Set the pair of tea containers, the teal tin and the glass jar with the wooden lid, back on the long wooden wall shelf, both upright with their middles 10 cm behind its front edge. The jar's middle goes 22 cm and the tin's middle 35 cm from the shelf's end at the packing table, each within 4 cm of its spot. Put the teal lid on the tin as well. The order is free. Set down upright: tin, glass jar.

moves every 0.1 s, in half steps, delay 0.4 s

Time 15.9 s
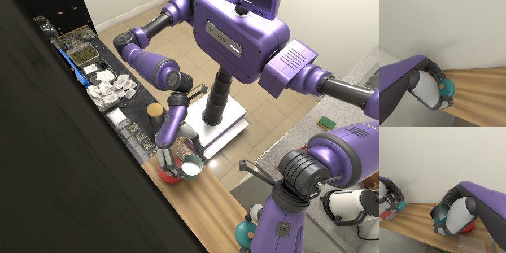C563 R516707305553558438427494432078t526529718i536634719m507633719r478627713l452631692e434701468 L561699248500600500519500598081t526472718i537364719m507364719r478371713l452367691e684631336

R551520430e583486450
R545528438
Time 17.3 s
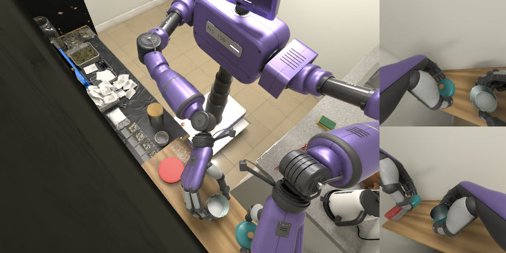C563 R539720274553557438428493431078t527529718i536634719m507633719r478627713l452631692e465686449 L562699248500600500519500598081t526472718i537364719m507364719r478371713l452367691e684631336

R500498504t500497500i500504500m500504500r500505500l500505500
R498494508t500494500i500507500m500507500r500510500l500511500
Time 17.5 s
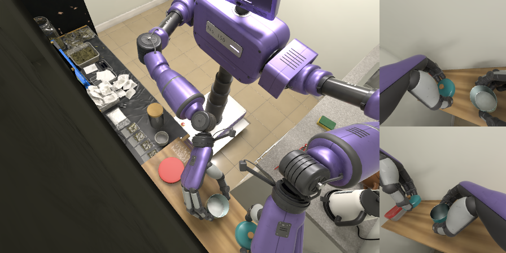C563 R539720274553557438428493431079t527529718i537634719m507633719r478627713l452631692e465686449 L562699248500600500519500598081t526472718i537364719m507364719r478371713l452367691e684631336

R489486517t500486500i500515500m500514500r500520500l501516500
R480476530t500481500i500520500m500520500r500523500l500523498
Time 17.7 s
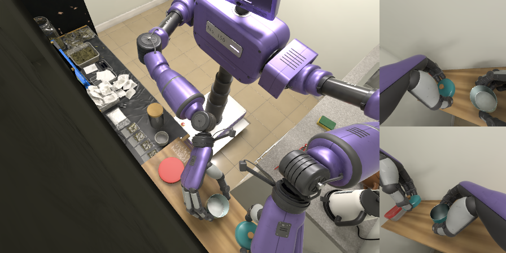C563 R539720274553557438428493431082t527527718i537635719m507634720r478628713l452632692e465686449 L562699248500600500519500598081t526472718i537364719m507364719r478371713l452367691e684631336

R468468542t500480500i500520500m500521500r500525500l500521496
R463462551i500512500
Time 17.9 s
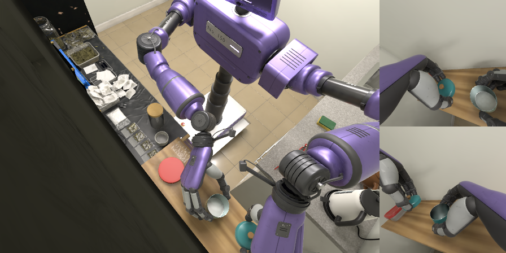C563 R539720274553557438427493432088t527524718i537639719m507638720r478633713l452637692e464686449 L562699248500600500519500598081t526472718i537364719m507364719r478371713l452367691e684631336

R455460562l500505498
R451458574
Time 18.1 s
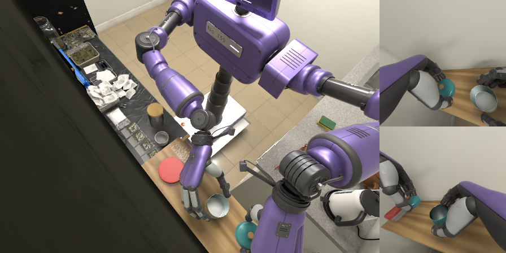C563 R537717276553557437427492432111t527513718i537651720m507650720r478648713l452652691e461685451 L562699248500600500519500598081t526472718i537364719m507364719r478371713l452367691e684631336

R446464585
R447474592 L501496507
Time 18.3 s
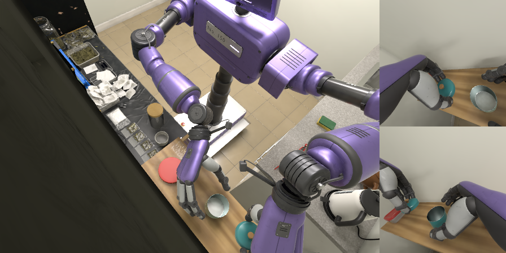C563 R533715280552557436427492433131t526504718i537661720m507660720r478660713l452663689e458684452 L562699248500600500520500598081t526472718i537364719m507364719r478371713l452367691e684631336

R449490595505496498500 L495498515
R453502597l500502499 L483498525
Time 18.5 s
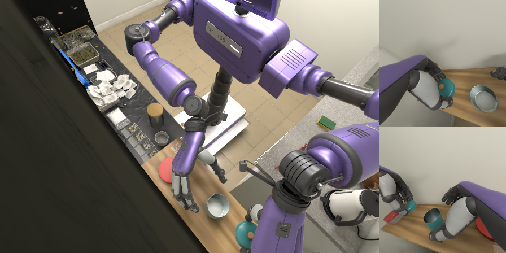C563 R527709289552556436426492433137t526500718i537663720m507663720r478664713l452664688e447680460 L562699248500600500520500598081t526472718i537364719m507364719r478371713l452367691e684631336

R455514598 L474498534
R453522597505496498500 L470496541
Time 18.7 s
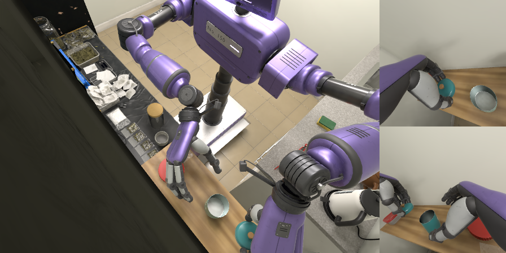C563 R521706298552556435426491433137t527500718i537663720m507663720r478664713l452664688e438678467 L561699248500600500520500598081t526472718i537364719m507364719r478371713l452367691e684631336

R454530595e431520579 L465496547
R455536594507496499500 L461498550e442472495
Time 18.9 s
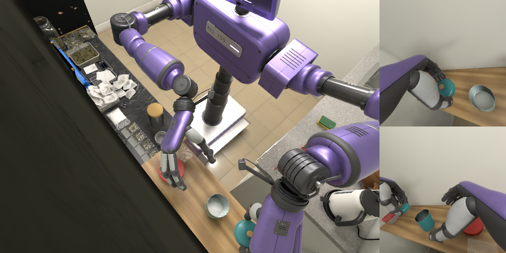C563 R515705308552556435426492434137t527500718i537663720m507663720r478664713l452664688e430678474 L560699250500600500519500598081t526472718i537364719m507364719r478371713l452367691e683630336

R457538595 L461498550
R457548595507496499500 L463502551
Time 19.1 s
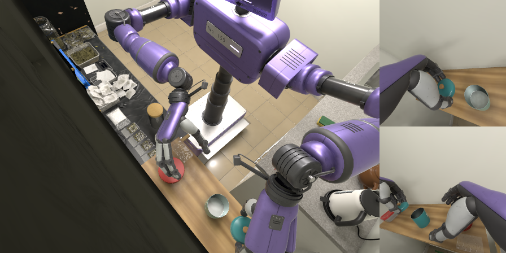C563 R510707319552556435425492434137t527500718i537663720m507663720r478664713l453662689e422680482 L556699254500600500519500598081t526472718i537364719m507364719r478371713l452367691e681628336

R457542590505498498500e448532586 L465496543
R457548590e454524587 L471496539
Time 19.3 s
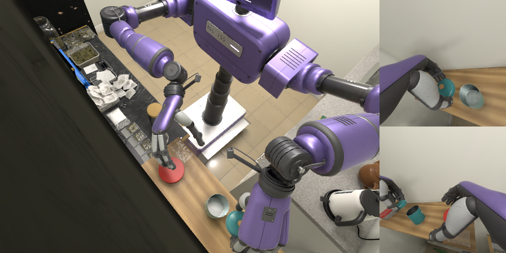C563 R506709326552556435425493434137t526500718i537663720m507663720r478664713l453662689e418681486 L553699258500600500519500598081t526472718i537364719m507364719r478371713l452367691e680626337

R458550591e456526592 L476498535
R457554588505498498500 L480498530
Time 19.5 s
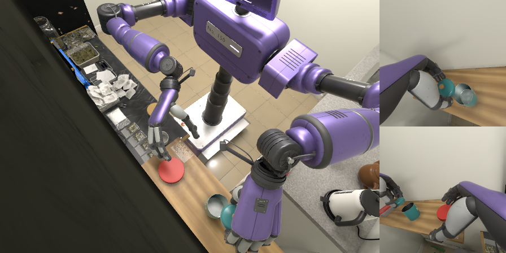C563 R500714338552556435425493434137t527500718i537663720m507663720r478664713l453662689e409686499 L547699264500600499519501598081t526472718i537364719m507364719r478371713l452367691e675622338

R457554588 L484500523
R457554588 L489498517
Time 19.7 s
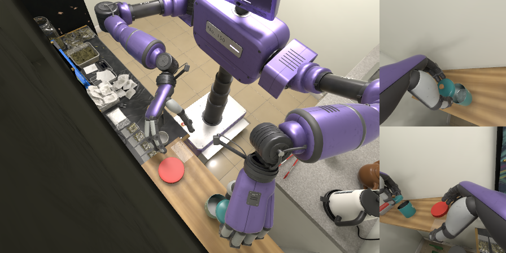C563 R496718345552556435425494435137t527500718i537663720m507663720r478664713l453662689e407687503 L544699267501600499519500598081t526472718i537364719m507364719r478371713l452367691e674621338

R460556587e474532599 L496498512
R460558587505498498500
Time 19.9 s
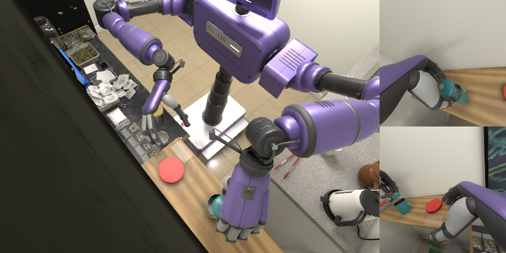C563 R491723355552556435425494435137t527500718i537663720m507663720r478664713l453662689e402690513 L542699271500600499519501598081t526472718i537364719m507364719r478371713l452367691e671619339

R458558587
R458558587505500498500
